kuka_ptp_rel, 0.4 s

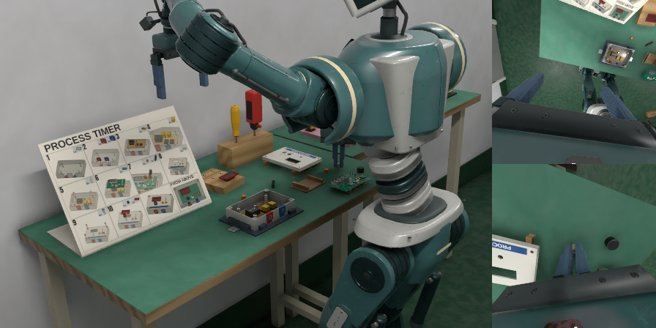R joints 59 63 -87 103 70 -69 103, 401 -317 22, -1 1 -100, -87 -50 0, 8. L joints 1 121 25 113 129 -98 33, 321 345 438, 0 0 -100, 0 -100 0, 110. Torso joints 448. Base. Camera -751 1198 818, 67 -64 -38, -71 -71 -4

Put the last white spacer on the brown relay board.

R: PTP_REL {A1 3.12, A2 0.46, A3 -0.32, A4 3.59, A5 1.19, A6 -2.98, A7 -3.31}
R: GRIP(0.5)
L: PTP_REL {A1 0.00, A2 -0.05, A3 -0.03, A4 0.02, A5 -0.04, A6 0.01, A7 0.00}
